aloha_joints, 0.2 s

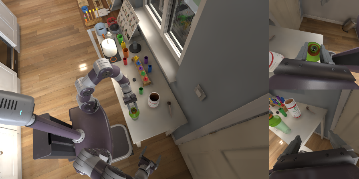R joints 45 0 55 110 -97 -55 -161, 377 -249 189, 61 54 -58, 66 -75 0, 94. L joints 10 19 27 121 -108 -53 -164, 349 66 187, 3 -77 -64, -100 -4 0, 41. Torso joints 726. Base. Camera 307 -255 1228, 9 42 -90, 95 -30 -5
[0.175, 0.333, 0.463, 2.113, -1.881, -0.930, -2.856, 0.43, 0.782, 0.001, 0.956, 1.915, -1.698, -0.963, -2.812, 1.00, 0.726, 0.000, 0.000, 0.000]

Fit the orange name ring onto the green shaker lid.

[0.171, 0.339, 0.469, 2.109, -1.875, -0.916, -2.864, 0.33, 0.780, 0.001, 0.955, 1.915, -1.698, -0.962, -2.810, 1.00, 0.725, 0.000, 0.000, 0.000]
